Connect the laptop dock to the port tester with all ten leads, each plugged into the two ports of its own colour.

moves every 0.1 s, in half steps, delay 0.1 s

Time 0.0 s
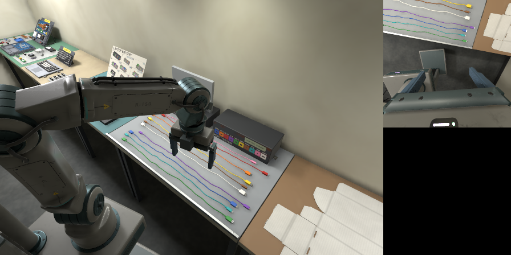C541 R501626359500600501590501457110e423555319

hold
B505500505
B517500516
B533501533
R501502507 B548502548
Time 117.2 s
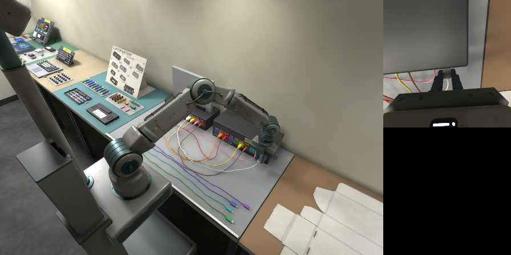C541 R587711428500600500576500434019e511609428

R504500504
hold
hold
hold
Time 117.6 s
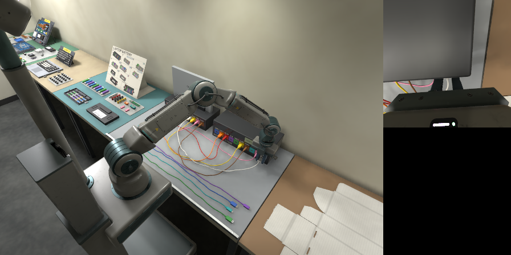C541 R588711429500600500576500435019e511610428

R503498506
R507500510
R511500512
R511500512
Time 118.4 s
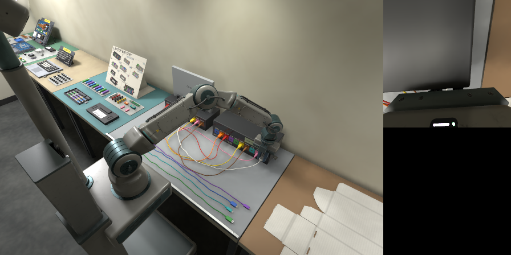C541 R591711433498600498576500435019e513615429

R508500506
R500500497
R499500496
hold
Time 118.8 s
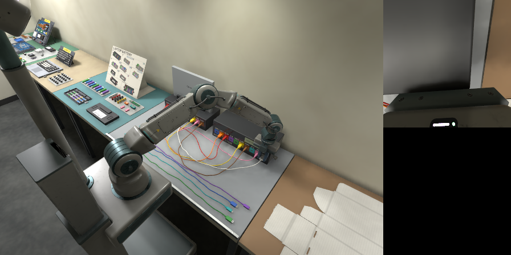C541 R591711433500600500576500435019e512613429

hold
R497500500501500501510
R499500499501500501506
R500496497500502500500
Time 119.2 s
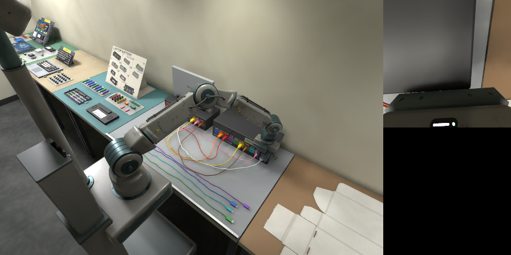C541 R591711432500600500576501435025e513613428

R496476493500506500500
R491456487500514500495
R484452474500524500500
R477464461500534500500
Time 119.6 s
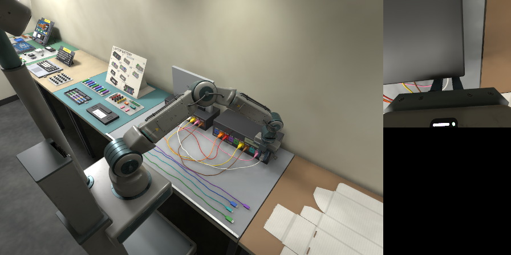C541 R589704430500600500570500428020e510608428

R474480451500538500500e480468502
R471490445500540500500
R472498444499540501500
R472502444499540501500
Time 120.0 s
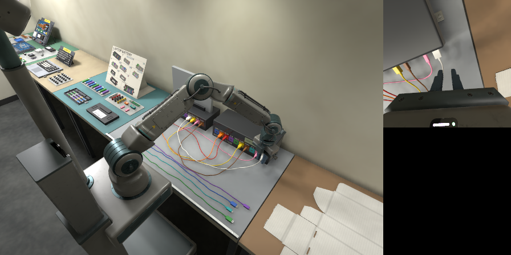C541 R584702419500600501547501412020e507602427

R471502442500538500500
R471502442499538499500
R470502444500540500500
R471502445500540500500
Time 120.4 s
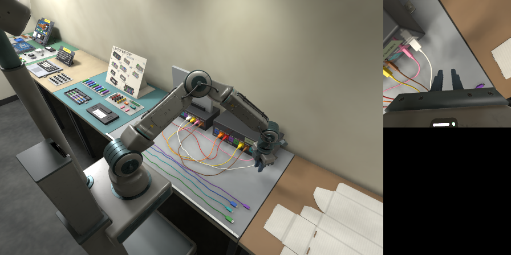C541 R578703407500600500521500402020e505598425

R472500444500540500500
R471502442499538501500
R472502444499540501500e497494494
R472502444500540500500e497494494
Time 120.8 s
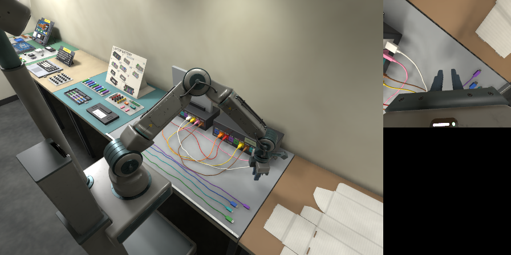C541 R572703396500600500493500400020e505595423

R471500445500540500500
R471502442500538500500
R471504442500538500500
R471506442500540500500
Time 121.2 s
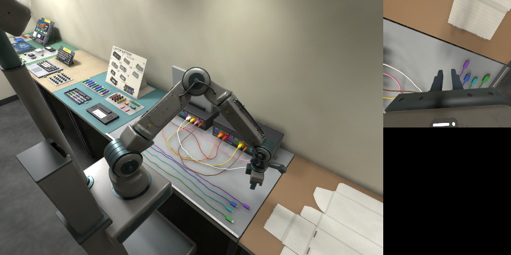C541 R566703384500600501466501406020e505594420

R472510447499540501500
R474518448499538501500
R480530461500536500500
R487536474499532499500e518524499
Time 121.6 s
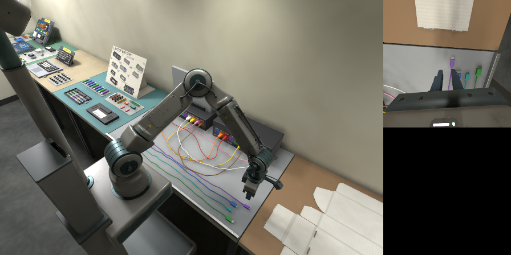C541 R561707374500600500442500419020e508595417

R493526490500520500500e514522506
R497510497e505510506
hold
R500500500
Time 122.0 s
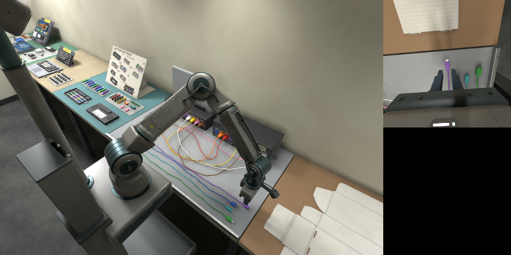C541 R560710372500600500435500424020e509597418

hold
hold
hold
R500500503
hold
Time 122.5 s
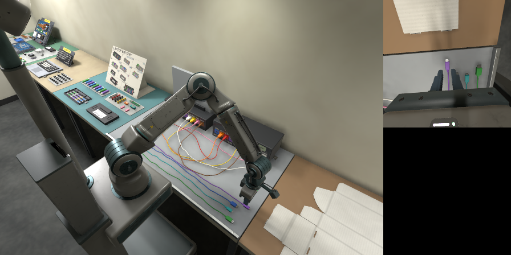C541 R560710372500600500435500424020e509597418

hold
hold
R502518496
R500536494500502500500
R500548494
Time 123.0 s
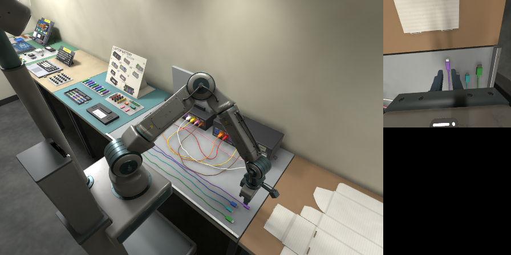C541 R561713372500600500435500424020e511599418

R500548497499502499500
R499536499
R500522500
R500508500
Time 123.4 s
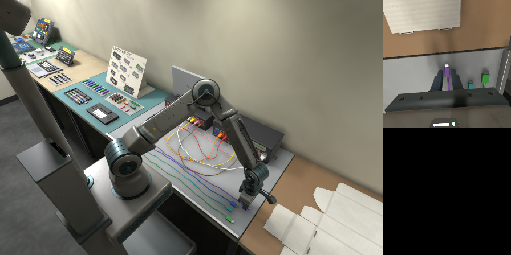C541 R561721372500600500434500425020e514603417

R500504500
hold
R500504500500500500480
hold
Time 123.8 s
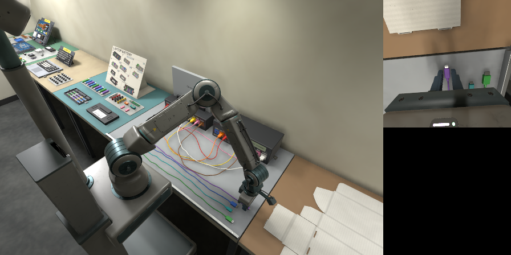C541 R561721372501600500434501425018e514603417

hold
hold
R499500499
R500474500499492501500
R500444503499484501500
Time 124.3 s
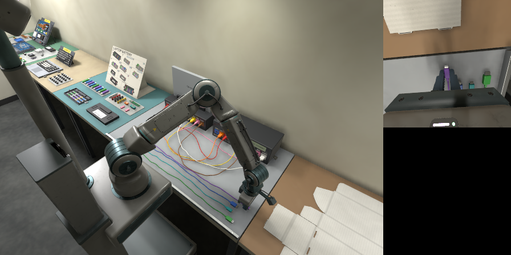C541 R561720372500600500435500424012e513602417

R497422517500472500500
R495422532500464500500
R492438556501460501500
R490458575501460501500e453468532
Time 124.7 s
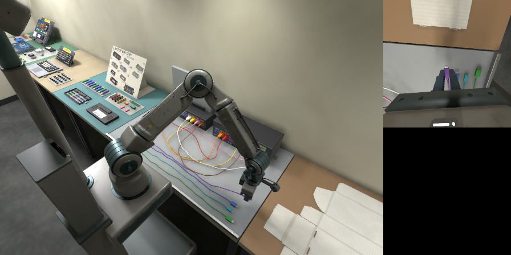C541 R560705378500600500454500411012e505592419

R488478584500460500500
R488490590500458500500
R487498591500458500500
R487500591500460500500
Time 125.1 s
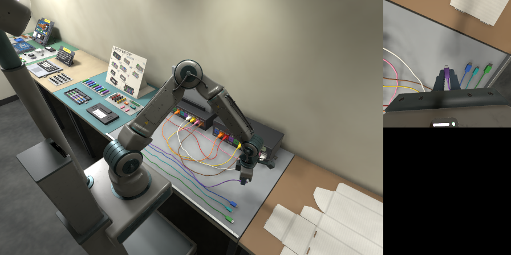C541 R557702396500600500482500402012e496588425

R487500591500460500500
R488500590501458501500
R488500590501458501500
R488500590500460500500e472500531
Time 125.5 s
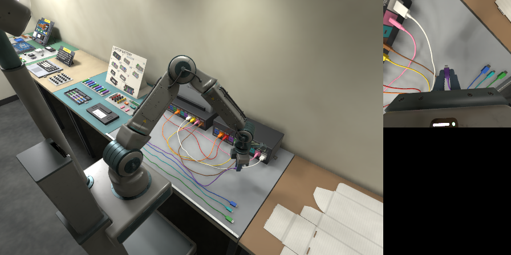C541 R554702414500600500511500401012e490586431

R487500591500460500500e472502534
R487502591500460500500
R487500589500458500500
R487500589500458500500
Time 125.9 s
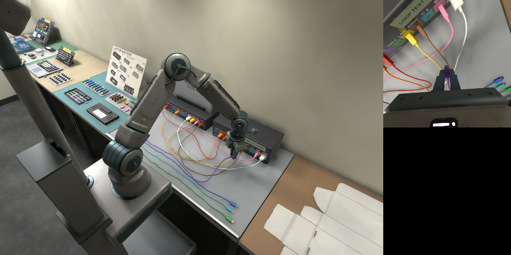C541 R552702433500600500539500408012e485587437

R487502591501458501500
R491506590501460501500
R494514588501460499500
R497526582501462499500
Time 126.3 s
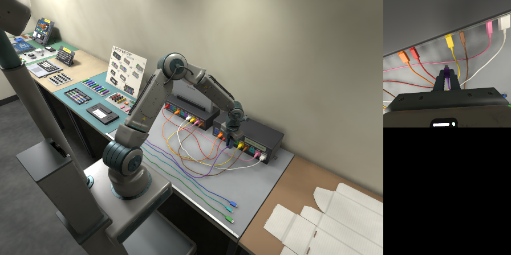C541 R549704451500600500564500423012e482589441

R502538564500468500500
R507544543500478500500
R509530522e509528516
R507512510
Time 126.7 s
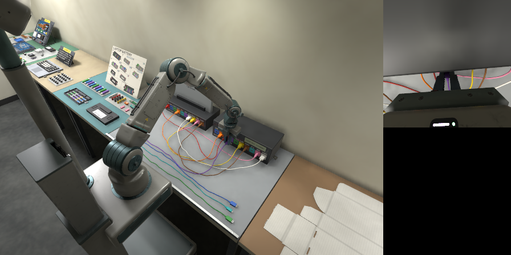C541 R550711461500600500576500435012e485596446

R504500504
R503498500500500500500
hold
R500500500
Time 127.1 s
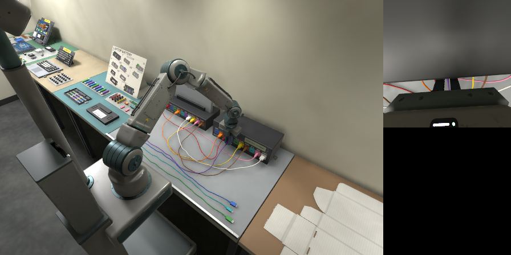C541 R551711462500600500576500435012e485597446

hold
R504500504
R508500509503500500500
R511500512
R512500513
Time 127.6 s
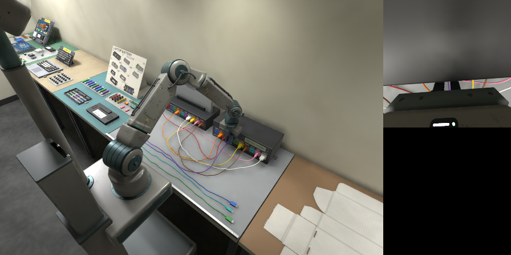C541 R552711463500600501576501435012e486597446

R513500517
R518500522
R520500525
R519500521
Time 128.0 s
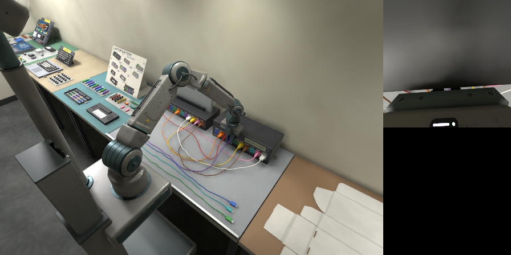C541 R553711465498600500576501435012e487600447

R507500507
R500500497
R499500496
R497500497
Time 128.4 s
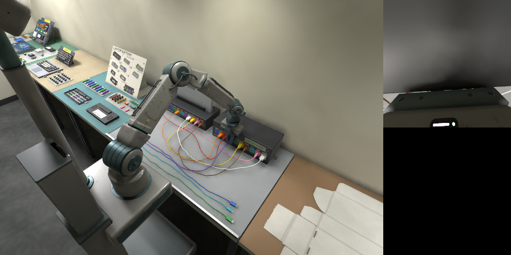C541 R553711465500600501576501435012e486598447

R497500497
hold
R497500497499500501510
R499500496499500501506
hold
